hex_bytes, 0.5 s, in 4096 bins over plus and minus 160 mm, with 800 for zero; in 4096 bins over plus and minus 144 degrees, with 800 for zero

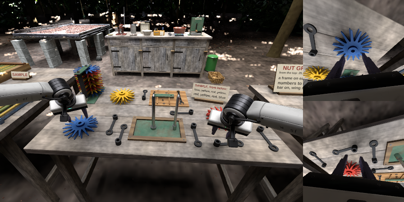R 301 453 430, 23 87 45, -89 0 45, 46. L -372 459 546, -20 87 45, -91 0 -41, 67. Base. Camera 528, 0 55 83, 100 0 0

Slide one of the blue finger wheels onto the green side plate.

800800800800800800A4D8A9802932800800800C4E800800800
